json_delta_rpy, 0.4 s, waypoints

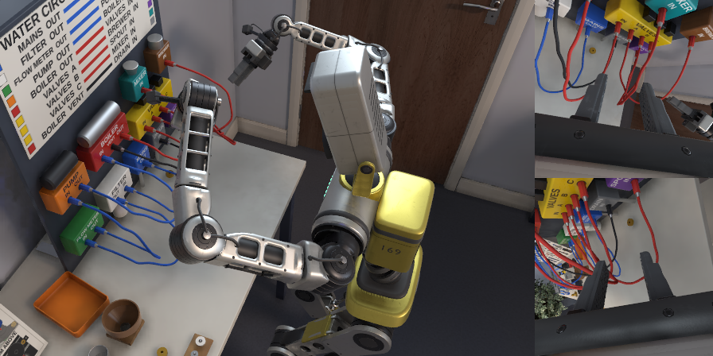R 491 -327 253, 45 63 -63, -3 -70 -71, 39. L 490 4 395, 52 -45 -73, 0 -85 52, 40. Base. Camera -33 853 1265, 22 -63 -75, -94 -35 2

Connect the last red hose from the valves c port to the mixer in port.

{"right": {"position": {"x": -6.5, "y": -5.8, "z": -9.7}, "rotation": {"roll": -2.0, "pitch": 0.2, "yaw": 0.1}}, "left": {"position": {"x": -9.1, "y": 3.6, "z": -5.7}, "rotation": {"roll": 0.6, "pitch": 0.6, "yaw": -0.2}}, "base": {"forward": 0.8, "left": 0.0, "turn_left": 0.0}}
